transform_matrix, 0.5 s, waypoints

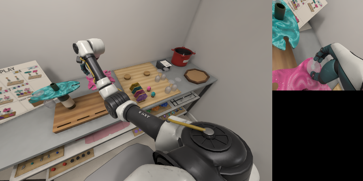R 675 -95 221, 0 0 -100, 86 51 1, 32, tips 15 22 124, 23 68 125, 6 71 125, -10 43 56, -22 42 51. Base. Head -35 45. Camera 85 -49 622, 54 -40 -74, -57 -82 3
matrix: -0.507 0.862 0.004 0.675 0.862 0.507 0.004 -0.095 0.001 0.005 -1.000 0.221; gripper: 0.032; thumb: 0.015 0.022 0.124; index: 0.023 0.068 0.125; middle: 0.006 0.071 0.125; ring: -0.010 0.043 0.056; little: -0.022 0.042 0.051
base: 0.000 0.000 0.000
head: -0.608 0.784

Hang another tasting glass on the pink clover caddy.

matrix: -0.507 0.862 0.003 0.675 0.862 0.507 0.004 -0.095 0.002 0.005 -1.000 0.221; gripper: 0.038; thumb: 0.015 0.020 0.124; index: 0.024 0.075 0.125; middle: 0.007 0.074 0.125; ring: -0.010 0.041 0.063; little: -0.021 0.039 0.058
